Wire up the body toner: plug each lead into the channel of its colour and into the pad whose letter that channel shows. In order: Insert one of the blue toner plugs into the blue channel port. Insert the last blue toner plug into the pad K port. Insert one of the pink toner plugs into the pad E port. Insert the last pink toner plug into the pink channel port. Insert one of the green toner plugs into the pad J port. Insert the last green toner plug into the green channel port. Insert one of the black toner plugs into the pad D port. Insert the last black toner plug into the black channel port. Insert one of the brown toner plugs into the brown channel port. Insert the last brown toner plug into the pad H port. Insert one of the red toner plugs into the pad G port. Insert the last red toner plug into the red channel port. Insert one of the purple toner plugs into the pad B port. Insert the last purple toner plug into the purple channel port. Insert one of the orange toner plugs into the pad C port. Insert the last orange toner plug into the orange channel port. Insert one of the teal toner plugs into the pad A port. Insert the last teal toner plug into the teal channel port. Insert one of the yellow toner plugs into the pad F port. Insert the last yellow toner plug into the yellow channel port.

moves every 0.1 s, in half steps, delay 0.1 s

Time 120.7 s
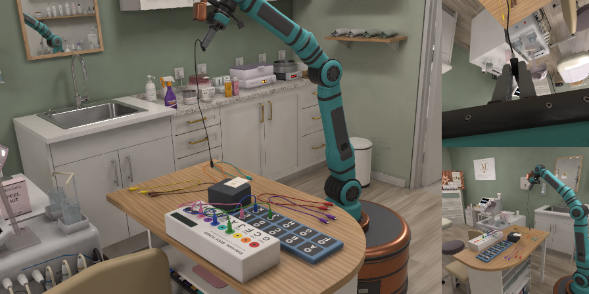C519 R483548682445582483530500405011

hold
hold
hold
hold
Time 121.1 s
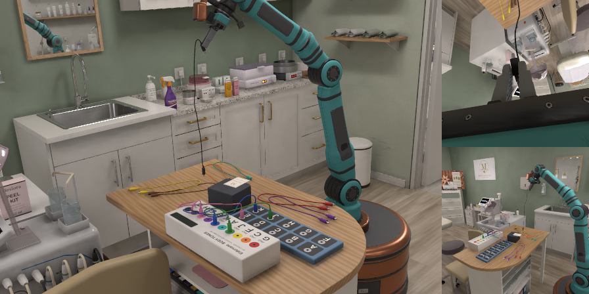C519 R483548682445582483530500405011

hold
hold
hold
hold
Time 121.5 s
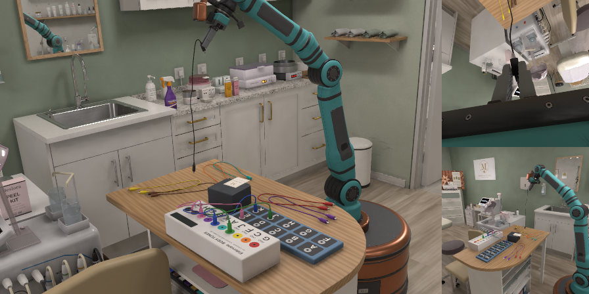C519 R483548682445582483530500405011

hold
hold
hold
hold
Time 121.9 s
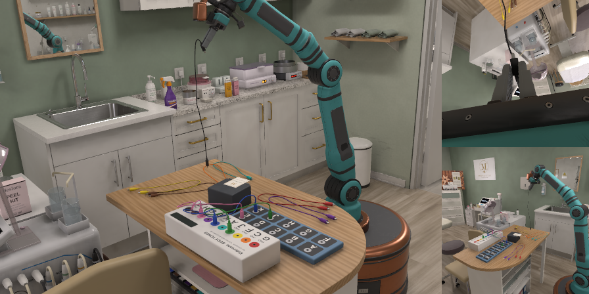C519 R483548682445582483530500405011

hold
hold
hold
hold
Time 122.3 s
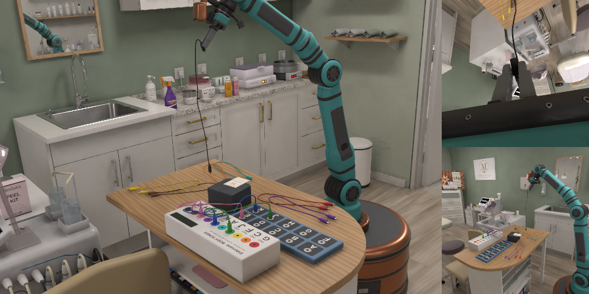C519 R483548682445582483530500405011

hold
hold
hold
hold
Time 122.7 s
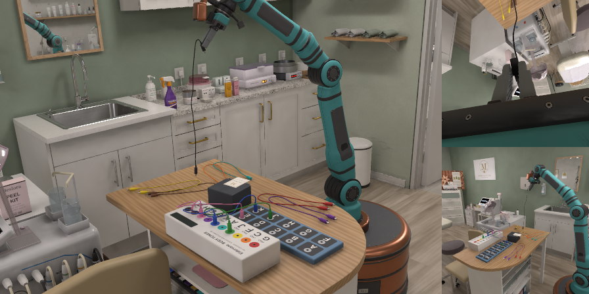C519 R483548682445582483530500405011

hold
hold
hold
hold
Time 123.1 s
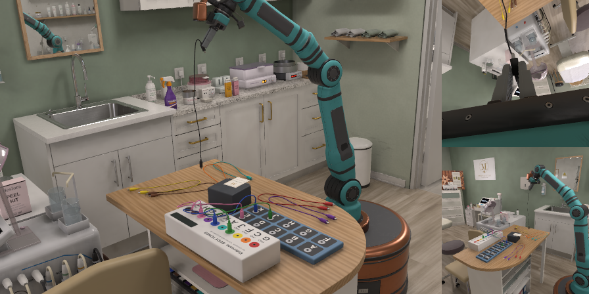C519 R483548682445582483530500405011

R483500480499500504500
R459504458498500506500
R431510428497500510500
R410514408496500513500
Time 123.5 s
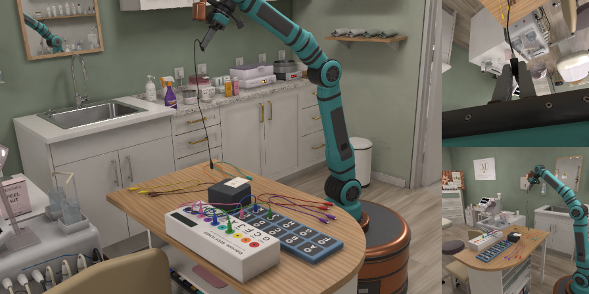C519 R480548679444581482530500405011

R403516396495500515500
R405518390495500517500
R415528385495502517500
R431540380495502517500
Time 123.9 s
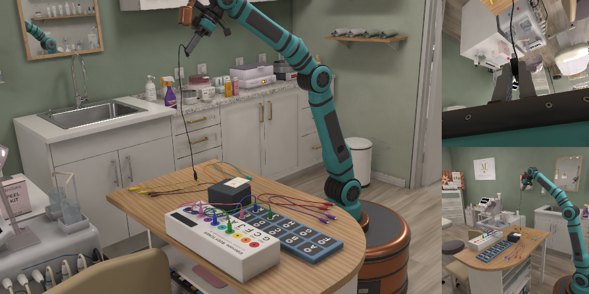C519 R465551663438576480530500405011

R460556380495504517500
R492568383495506515500
R526580393496508513500
R554588403497510510500
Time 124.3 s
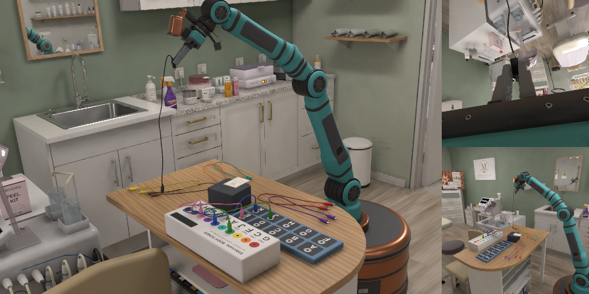C519 R457559647432571480528500404011

R576592415498510508500
R586594424497510505500
R592592430497510505500
R594592432499510504500
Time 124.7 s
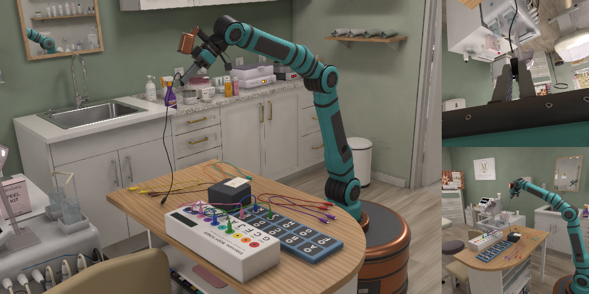C519 R468575631428567483522500402011

R595592433499510504500
R595594434499508504500
R594594434499508504500
R595592435499510504500
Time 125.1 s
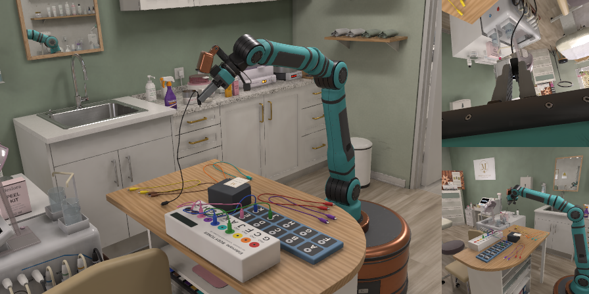C519 R482590620425565487517500401011

R594594433499510504500
R593592433499510504500
R592592434499510504500
R593592435500510502500
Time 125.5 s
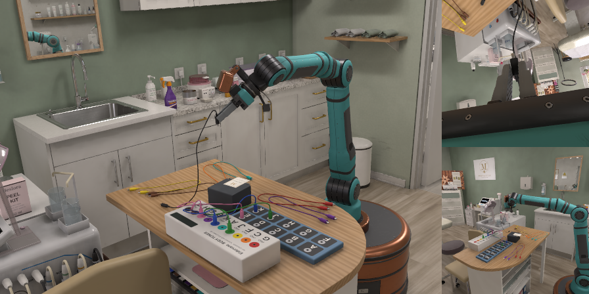C519 R495603611423563490512500401011

R592594434500510502500
R593594432500510504500
R592594433500510504500
R593594434500510504500
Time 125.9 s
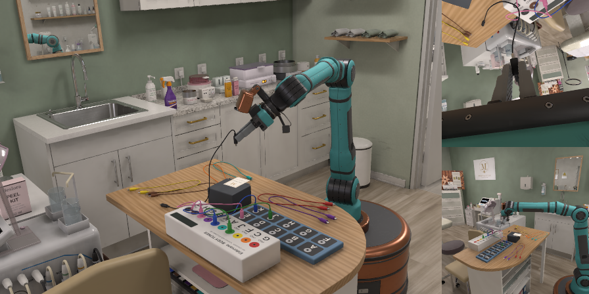C519 R511620599421561495506500400011

R589596439500510504500
R586600439500510504500
R581608444
R573612449500508502500
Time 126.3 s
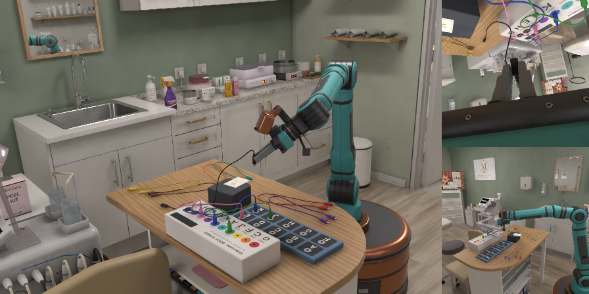C519 R523633590419559499501500400011

R558616460500506502500
R544614472
R526600483
R514578494
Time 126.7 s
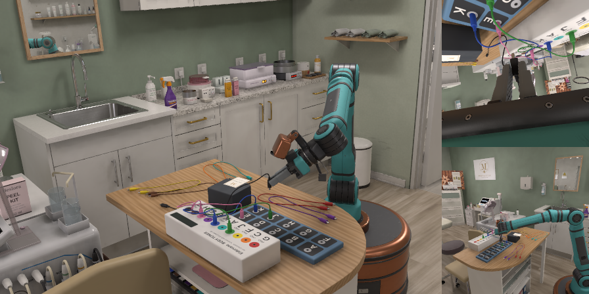C519 R533651582419558502497500400011

R504548500
R502524502
hold
hold
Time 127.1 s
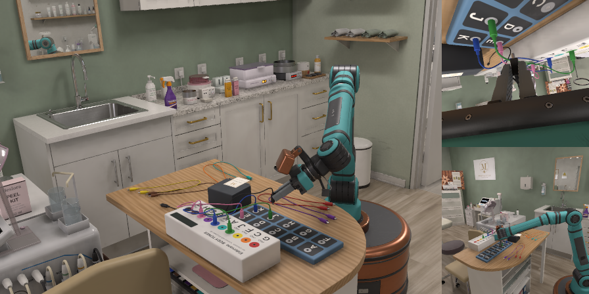C519 R535661581419558502497500400011

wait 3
R498496504
R496496506
hold
hold
